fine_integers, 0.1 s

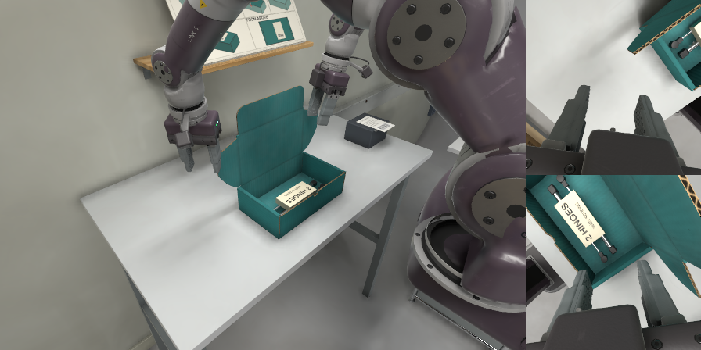R 508 -95 1130, 10 20 -97, 91 -42 1, 51. L 548 241 1111, 9 -13 -99, -76 -64 2, 50. Base. Camera 56 512 1466, 61 -55 -58, -68 -74 -2
50759,-9472,113016,-25361,-16204,-2969,5096,54825,24060,111057,27682,-12848,2041,5040,0,0,0

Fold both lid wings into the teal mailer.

53918,-14083,114623,-25423,-16235,-2953,5096,56000,20696,112546,26534,-14659,2385,5040,0,-2,0
